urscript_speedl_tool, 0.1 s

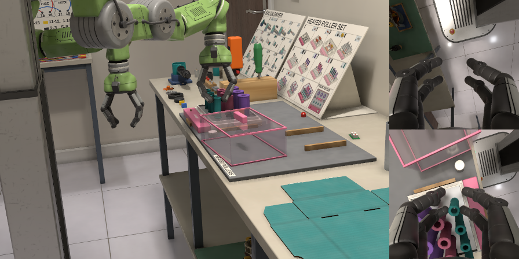R 42 365 1489, -1 97 -26, -100 0 5, 26, tips 18 -21 147, 18 21 147, -18 17 145, -18 -18 145. L -233 424 1510, 0 100 0, -100 0 6, 40, tips 18 28 147, 18 -28 147, -18 -28 147, -18 28 147. Base. Camera 1245, -2 29 96, 100 6 0

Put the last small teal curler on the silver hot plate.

speedl(in_tool([0.000, 0.000, 0.000, 0.00, 0.00, 0.00]), a=5) # right
rq_move(191) # right
set_thumb([0.000, -0.010, 0.000]) # right
set_index([0.000, 0.000, 0.000]) # right
set_middle([0.000, 0.021, 0.001]) # right
set_ring([0.000, -0.013, 0.004]) # right
speedl(in_tool([0.000, 0.000, 0.000, 0.00, 0.00, 0.00]), a=5) # left
rq_move(173) # left
set_thumb([0.000, 0.000, 0.000]) # left
set_index([0.000, 0.000, 0.000]) # left
set_middle([0.000, 0.000, 0.000]) # left
set_ring([0.000, 0.000, 0.000]) # left
set_base([0.000, 0.000, 0.00])
